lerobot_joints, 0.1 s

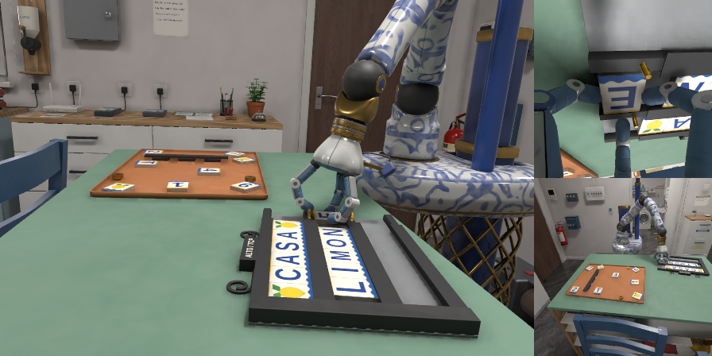R joints -73 38 -27 105 16 27 -13, 403 386 14, 26 9 -96, 58 78 23, 43, tips 0 -33 134, 27 16 133, -21 12 130. Torso joints 545. Base. Camera 593 1081 259, -12 -96 -24, -99 12 4
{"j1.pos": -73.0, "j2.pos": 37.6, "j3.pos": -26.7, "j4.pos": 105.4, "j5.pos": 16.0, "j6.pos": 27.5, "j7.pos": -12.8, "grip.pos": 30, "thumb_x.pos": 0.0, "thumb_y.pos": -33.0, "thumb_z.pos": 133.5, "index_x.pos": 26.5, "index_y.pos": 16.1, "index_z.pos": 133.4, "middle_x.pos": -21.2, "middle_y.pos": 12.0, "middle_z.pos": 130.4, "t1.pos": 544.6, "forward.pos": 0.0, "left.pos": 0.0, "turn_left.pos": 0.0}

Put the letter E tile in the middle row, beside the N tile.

{"j1.pos": -72.8, "j2.pos": 37.7, "j3.pos": -26.4, "j4.pos": 105.7, "j5.pos": 16.2, "j6.pos": 27.0, "j7.pos": -12.9, "grip.pos": 28, "thumb_x.pos": 0.0, "thumb_y.pos": -32.0, "thumb_z.pos": 133.5, "index_x.pos": 25.5, "index_y.pos": 14.1, "index_z.pos": 132.4, "middle_x.pos": -21.6, "middle_y.pos": 12.1, "middle_z.pos": 130.0, "t1.pos": 544.6, "forward.pos": 0.1, "left.pos": -0.1, "turn_left.pos": 0.0}
